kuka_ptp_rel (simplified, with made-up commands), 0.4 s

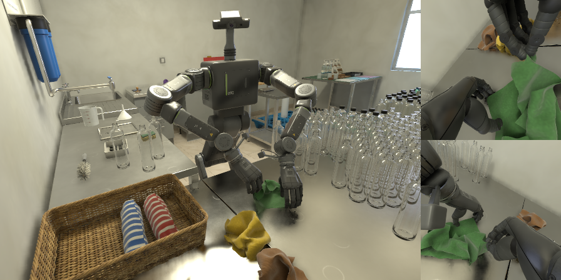R joints 83 50 -115 98 51 -24 66, 495 -175 87, -7 27 -96, 97 25 0, 0, tips 14 46 122, 20 56 125, 4 54 125, -12 50 122, -27 52 110. L joints 76 3 -119 65 45 -35 72, 546 -59 15, 2 -1 -100, -90 43 -2, 60, tips 15 -9 124, 21 -84 125, 4 -84 125, -13 -85 122, -27 -87 110. Torso joints 361. Base. Camera 1114 -633 604, -85 37 -38, 42 91 -4

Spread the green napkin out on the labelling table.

R: PTP_REL {A1 -0.06, A2 -0.14, A3 -0.07, A4 -0.26, A5 0.14, A6 0.15, A7 -0.10}
L: PTP_REL {A1 -1.56, A2 0.21, A3 1.80, A4 -1.05, A5 -1.04, A6 -0.05, A7 -1.41}
L: GRIP(52.2)
L: SET_thumb({thumb_x -0.4, thumb_y -6.1, thumb_z -0.1})
L: SET_index({index_x 0.0, index_y 4.8, index_z 0.0})
L: SET_middle({middle_x -0.1, middle_y 2.1, middle_z 0.0})
L: SET_ring({ring_x 0.0, ring_y 8.0, ring_z 0.0})
L: SET_little({little_x 0.0, little_y 6.5, little_z -0.8})
